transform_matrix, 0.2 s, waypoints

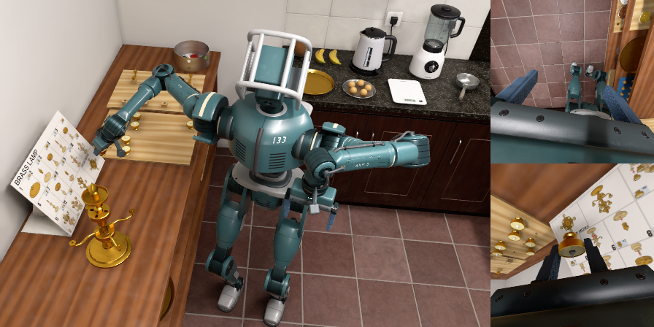R 142 -639 196, -13 -53 -84, 97 -23 -1, 40. L 382 228 444, 0 0 -100, 0 -100 0, 110. Base. Camera 1219 319 1407, -69 -23 -68, -36 93 4
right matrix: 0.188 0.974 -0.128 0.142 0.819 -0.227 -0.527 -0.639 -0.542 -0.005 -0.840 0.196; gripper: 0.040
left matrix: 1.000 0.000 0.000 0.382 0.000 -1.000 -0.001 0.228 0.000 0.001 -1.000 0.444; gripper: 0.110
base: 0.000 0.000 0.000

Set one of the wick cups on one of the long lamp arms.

right matrix: 0.121 0.989 -0.081 0.187 0.834 -0.146 -0.533 -0.586 -0.539 -0.003 -0.843 0.207; gripper: 0.030
left matrix: 1.000 0.000 -0.001 0.382 0.000 -1.000 -0.001 0.228 -0.001 0.001 -1.000 0.443
